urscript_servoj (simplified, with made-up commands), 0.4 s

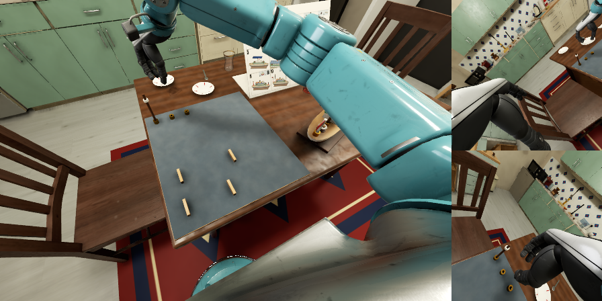R joints 107 18 -72 76 67 -77 32, 670 -46 198, 0 0 -100, 92 40 0, 28, tips 15 25 124, 24 68 125, 6 68 125. L joints 142 73 -66 108 97 -113 36, 417 380 400, 0 0 -100, -100 0 0, 96, tips 15 12 123, 21 -106 124, 4 -106 125. Torso joints 160. Base. Head -26 54. Camera 202 -32 440, 52 -25 -81, -43 -90 0
right: servoj([1.8611, 0.3186, -1.2532, 1.3183, 1.1614, -1.3375, 0.5651])
right: rq_move(181)
right: set_thumb([0.015, 0.025, 0.124])
right: set_index([0.024, 0.068, 0.125])
right: set_middle([0.006, 0.068, 0.125])
left: servoj([2.4870, 1.2770, -1.1512, 1.8789, 1.7004, -1.9667, 0.6270])
left: rq_move(0)
left: set_thumb([0.015, 0.012, 0.123])
left: set_index([0.021, -0.106, 0.124])
left: set_middle([0.004, -0.106, 0.125])
set_torso([0.160])
set_base([0.000, 0.000, 0.0000])
set_head([-0.4483, 0.9491])

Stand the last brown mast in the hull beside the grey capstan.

right: servoj([1.8408, 0.0606, -1.3008, 0.9785, 1.0490, -1.2540, 0.6109])
right: set_thumb([0.015, 0.026, 0.124])
left: servoj([2.4872, 1.2767, -1.1510, 1.8788, 1.7014, -1.9666, 0.6280])
set_head([-0.4461, 0.9496])
